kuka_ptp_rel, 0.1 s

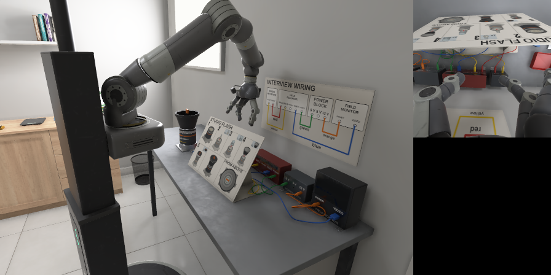R joints 45 52 63 91 -71 85 -73, 630 -44 287, -8 2 -100, 25 97 0, 75, tips 0 -51 176, 30 125 156, 0 48 178, -30 125 156. Torso joints 875. Base. Camera -235 -783 579, 61 72 -33, 77 -64 1

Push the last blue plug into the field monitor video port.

PTP_REL {A1 2.44, A2 -2.38, A3 2.37, A4 3.00, A5 0.85, A6 -1.16, A7 1.45}
GRIP(74.2)
